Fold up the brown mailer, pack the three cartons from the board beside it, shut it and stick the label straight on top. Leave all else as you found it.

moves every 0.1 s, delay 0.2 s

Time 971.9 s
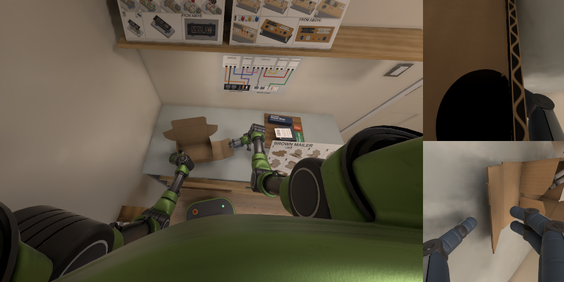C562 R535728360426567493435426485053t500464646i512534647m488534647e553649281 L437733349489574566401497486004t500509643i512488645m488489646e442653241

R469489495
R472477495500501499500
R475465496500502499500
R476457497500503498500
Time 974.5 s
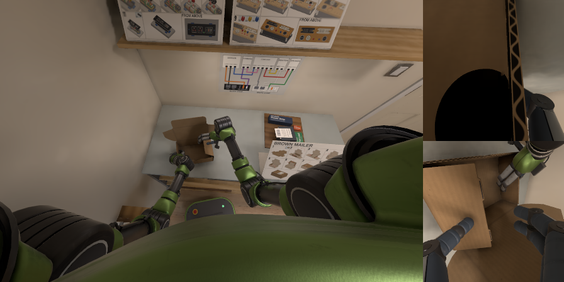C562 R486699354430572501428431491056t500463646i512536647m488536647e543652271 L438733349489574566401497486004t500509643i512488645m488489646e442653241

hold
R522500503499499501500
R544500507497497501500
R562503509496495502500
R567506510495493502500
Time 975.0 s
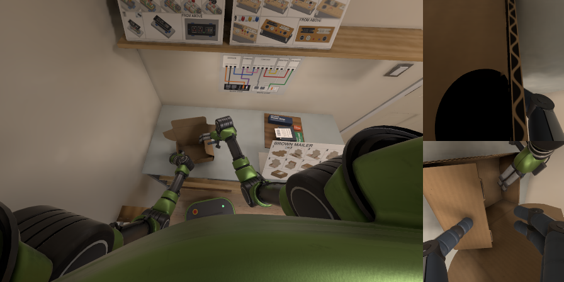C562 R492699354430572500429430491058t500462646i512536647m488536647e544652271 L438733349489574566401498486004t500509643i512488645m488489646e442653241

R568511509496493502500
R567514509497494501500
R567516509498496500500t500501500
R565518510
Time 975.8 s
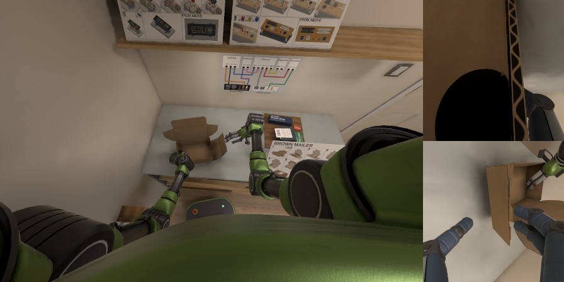C562 R532709360429569489432428489058t500462646i512536647m488537647e551650279 L437733349489574566401497486004t500509643i512488645m488489646e442653241

R463515494
R452501492501500498500
R447490492500500498500
R446485493500500497500
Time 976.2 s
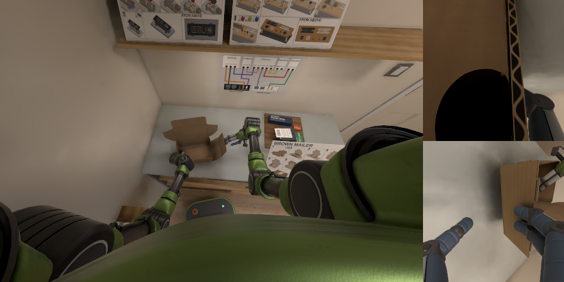C562 R527716359431571489429430489058t500462646i512536647m488536647e550650279 L437733349489574566401497486004t500509643i512488645m488489646e442653240

R446487493501500495500
R447492493502500492500
R450498495506501488500i500501500
R456504497509501483500
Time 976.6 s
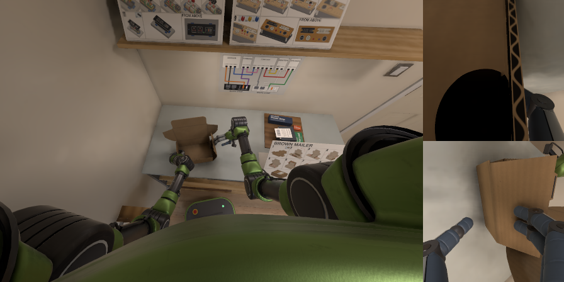C562 R509712357434575489426434488058t500462646i512536647m488536647e546651277 L438733349489574566401497486004t500509643i512488645m488489646e442653241

R466509499514502479500
R477511501516503478500t500503500i500498500m500498500
R487511500515507482500t500505500i500497500m500496500
R493512499512511486500t500511498i500492499m500492499 Lt500486494i500512496m500512495
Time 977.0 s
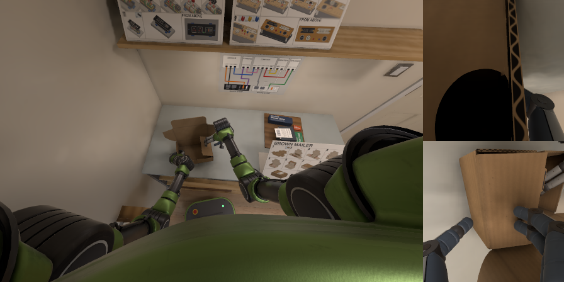C562 R496714357451587499414451483057t500462646i512536646m488537647e541651275 L438733349489574566401497486004t500509643i512488645m488489646e442653241

R496513497510514490500t500518496i500486498m500486498 L500505499499500499500t500495498i500504499m500504499
R497513498510514491500t500518495i500483497m500485497 L500502500497501496500t500501500i500499500m500499500
R496513500515509489500t500513496m500488497 L500500501496501494500t500502500i500498500m500498500
R494513501521502487500t500496502i500503501m500503501 L500497501495501494500t500503500i500496500m500497500
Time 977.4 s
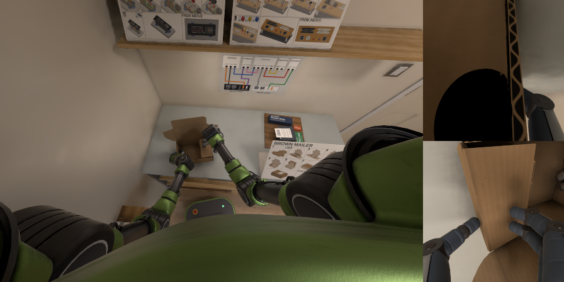C562 R494718357468593518405469490032t500476643i512527645m488524645e539651272 L438733349490575565401499486005t500511644i512488645m488488646e442653241

R494514501523498487500t500497502i500503501m500504502 L500497501497501495500t500503500i500494501m500495500
R496514501523497489500t500501501i500502501m500502501 L500495500498501497500t500512501i500487501m500488500
R500513500521498493500t500503500m500499500 L498491499498504494500t500515501i500490501m500489500
R502513499518499496500i500497500 L497482499496507490500t500511501
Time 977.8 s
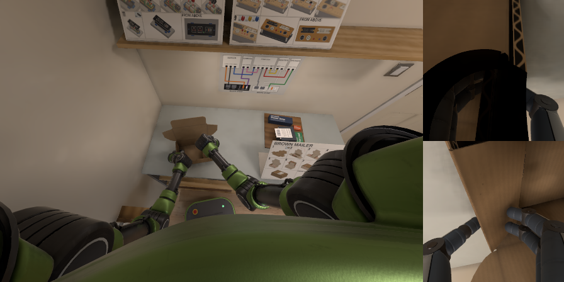C562 R493722358482590541402486486034t500475644i512527646m488523646e539652267 L438732349496579561401504487018t500517644i512482646m488483646e442653240

R504514498513500498500t500503500i500496500m500498500 L495473499494509486500t500504500i500497500
R505514498509501499500t500504500i500495500m500498500 L494465498492509484500i500498500m500498500
R505514499506501499500t500504499i500495499m500497500 L494458497489508483500
R506514499505500498500t500505499i500494499m500496500 L494454495486507483500t500497500i500503500m500503500
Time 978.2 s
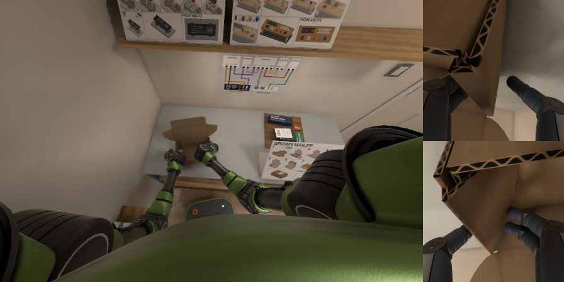C562 R493726358485582555402492484028t500478644i512525646m488521645e540652265 L437725349511582556402517495035t500527645i512475646m488475646e441653236

R506515499505500496500t500506498i500494499m500495499 L494452495481505485500t500498500i500503500m500502500
R508516498504500494500t500506499i500493499m500495499 L494454494477502487500t500492498i500507498m500507498
R507513497t500506499i500492499m500494499 L495457494472498489500t500496500i500504500m500504500
R505509497501500496500t500506499i500491499m500493499 L495463494471496492500t500500501i500501500m500501500
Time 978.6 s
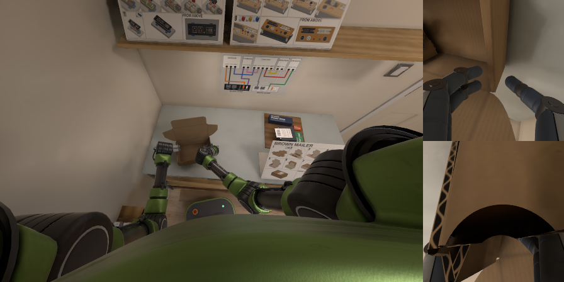C562 R495730359488579560401497484022t500482643i512523645m488519645e540652265 L435710347529587539406533495029t500524645i512478646m488477646e441653241

R503505497t500507498i500491498m500493498 L497473496477496495500t500493498i500506499m500505499
Rt500508497i500491498m500492498 Lt500499501i500500501m500501501
Rt500509497i500491498m500492498 L500494498494499499500t500494498i500504499m500504499
Rt500510497m500492498 Lt500503501i500498501m500498501
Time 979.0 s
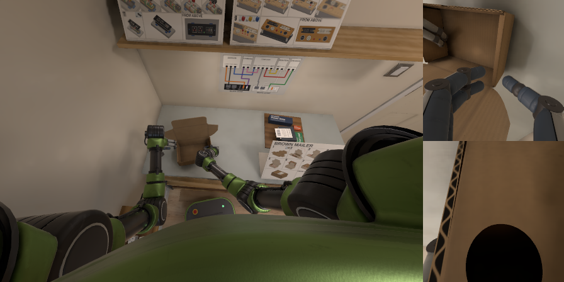C562 R496732358490578561401500484017t500484643i512519645m488516645e539652265 L434701345535592517409538483021t500519644i512482646m488481645e439652252

R502502497500500500500t500510497i500491498m500491498
R502502498501500500500t500511496i500490497m500490497 Lt500503502m500498501
R501503498503500501500t500512496i500489497m500489497
R501503498504500501500t500513495i500489496m500488496
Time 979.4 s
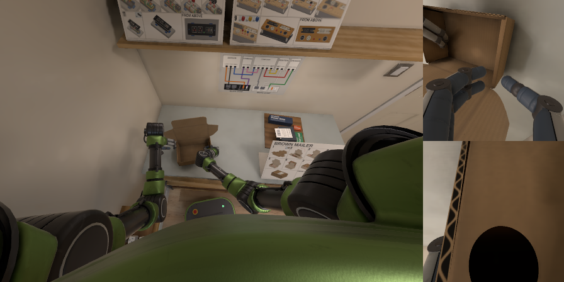C562 R496732358490578562401500484013t500486643i512517645m488515645e539652265 L434700345535592515409538481023t500521645i512481646m488480646e439651255

hold
Rt500514494i500488496m500487495
Rt500515494
Rt500516493i500488496m500486494
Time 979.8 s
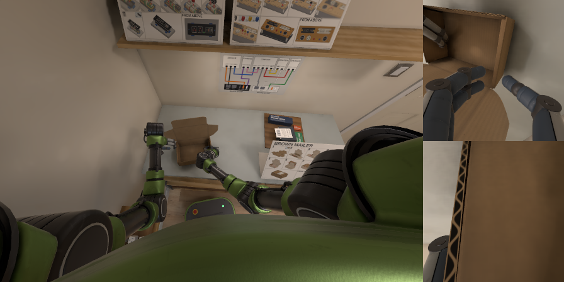C562 R496732358489576564401500484011t500486643i512516645m488514645e540652264 L434700345535592515409537481023t500521646i512481646m488480647e439651255

hold
Rt500517492i500487495m500485493
hold
hold
